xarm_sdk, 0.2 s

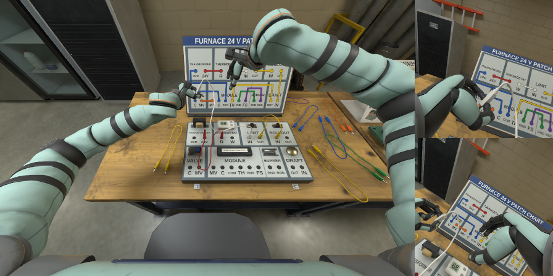R 549 -81 304, 7 27 -96, 100 -4 6, 42, tips 13 12 105, 20 66 105, 6 67 105. L 583 32 236, 44 -76 -47, -86 -50 0, 3, tips 15 -27 91, 15 -48 92, 5 -38 52. Base. Head 0 49. Camera 119 0 572, 58 0 -81, 0 -100 0
right.set_servo_cartesian([549.2, -80.7, 304.2, 176.1, -15.9, 88.6])
right.set_gripper_position(442)
right.move_thumb(12.7, 12.1, 104.5)
right.move_index(19.9, 66.4, 105.4)
right.move_middle(5.6, 66.9, 105.3)
left.set_servo_cartesian([582.5, 32.5, 236.4, -179.9, -61.9, -59.9])
left.set_gripper_position(27)
left.move_thumb(14.9, -27.5, 90.5)
left.move_index(15.4, -47.5, 91.7)
left.move_middle(5.4, -37.7, 52.4)
base.move(0.0, 0.0, 0.0)
head.move(0.0, 48.8)

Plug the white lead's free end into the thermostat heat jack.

right.set_servo_cartesian([569.6, -33.7, 303.8, 177.4, -19.9, 88.2])
right.set_gripper_position(444)
right.move_thumb(12.8, 11.9, 104.5)
right.move_index(19.9, 66.6, 105.4)
right.move_middle(5.5, 66.4, 105.2)
left.set_servo_cartesian([582.8, 32.9, 236.3, -179.9, -61.9, -59.9])
left.set_gripper_position(0)
left.move_thumb(15.7, -34.7, 86.9)
left.move_index(16.3, -40.7, 88.2)
left.move_middle(5.4, -37.2, 53.1)
base.move(0.0, -0.1, 0.0)
head.move(0.1, 48.7)
